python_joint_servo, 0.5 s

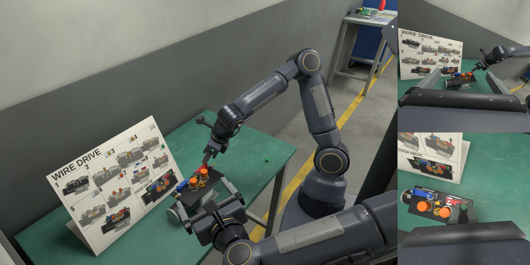R joints 5 28 38 106 122 -55 59, 488 -89 957, 39 1 -92, 3 -100 0, 15. L joints 28 -17 -6 121 64 72 84, 371 235 1144, 65 -73 -21, -68 -69 26, 110. Torso joints 449. Base. Camera 196 664 1664, 32 -75 -59, -93 -38 -2
right.servo_j([0.079, 0.482, 0.666, 1.847, 2.133, -0.957, 1.030])
right.gripper.move(0.015)
left.servo_j([0.484, -0.304, -0.105, 2.115, 1.119, 1.250, 1.462])
left.gripper.move(0.110)
torso.move(0.449)
base.move(0.000, 0.000, 0.000)

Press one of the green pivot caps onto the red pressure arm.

right.servo_j([0.084, 0.485, 0.660, 1.856, 2.124, -0.945, 1.035])
right.gripper.move(0.000)
